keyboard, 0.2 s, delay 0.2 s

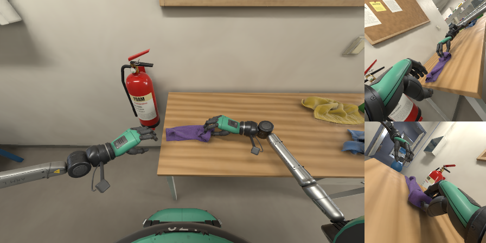R 127 472 342, -57 79 21, -75 -61 27, 7, tips 16 43 121, 21 64 125, 4 66 125, -13 61 122, -27 62 109. L -130 431 255, 47 79 38, -61 61 -51, 44, tips 15 -18 124, 21 -77 125, 4 -76 125, -12 -77 121, -27 -78 109. Base. Head 0 43. Camera 1316, 0 75 66, 100 0 0

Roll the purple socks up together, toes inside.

R> a5 r9 w1 k2 q1 l7 x7 thumb 0 1 0 middle 0 -1 0 ring 0 -1 0
